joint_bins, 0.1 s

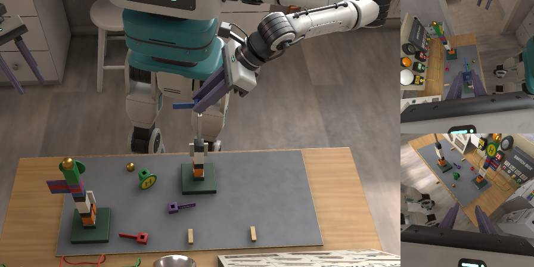R joints 93 90 -82 121 112 -68 -29, 407 -281 291, 29 50 -82, 86 -50 0, 50. L joints 119 71 -102 117 123 -67 -28, 417 179 354, 17 -57 -80, -96 -29 1, 25. Torso joints 386. Base. Camera 1122 341 1148, -61 -14 -78, -23 97 1

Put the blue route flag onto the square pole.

128 128 128 128 128 128 128 100 128 128 128 128 128 128 128 32 128 128 128 128
